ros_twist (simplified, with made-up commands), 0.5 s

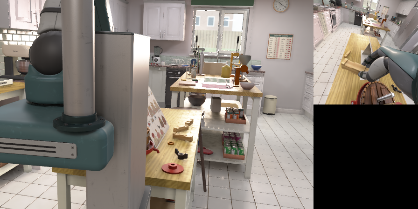R 125 -649 352, 39 -21 -90, -46 -89 1, 19, tips 15 29 124, 21 62 125, 5 63 125. Base. Camera -241 637 531, 10 -97 -21, -99 -11 4

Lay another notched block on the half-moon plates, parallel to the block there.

twist: {linear: {x: 0.000, y: 0.000, z: 0.000}, angular: {x: 0.00, y: 0.00, z: 0.00}}
gripper: {position: 0.003}
thumb: {thumb_x: 0.000, thumb_y: 0.000, thumb_z: 0.000}
index: {index_x: 0.000, index_y: 0.000, index_z: 0.000}
middle: {middle_x: 0.000, middle_y: 0.000, middle_z: 0.000}
cmd_vel: {linear: {x: -0.298, y: -0.023}, angular: {z: 0.313}}
